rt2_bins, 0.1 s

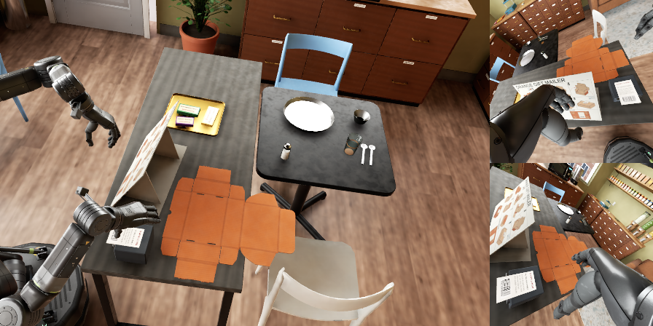R 492 -325 287, 8 12 -99, 94 33 11, 96, tips 15 -12 123, 21 106 124, 4 106 125, -13 107 122, -28 104 102. L 447 -15 338, -21 -12 -97, -97 9 20, 46, tips 15 -16 124, 21 -77 125, 4 -77 125, -12 -77 122, -28 -79 109. Base. Camera 416 -1051 1385, 33 59 -74, 92 -36 13

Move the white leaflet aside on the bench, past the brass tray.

0 128 128 128 128 128 128 0 128 128 128 128 128 128 128 128 128 128 128 128 128 128 128 128 128 128 128 128 128 134 128 128 128 128 128 128 128 128 128 128 128 128 128 128 128 141 148 120
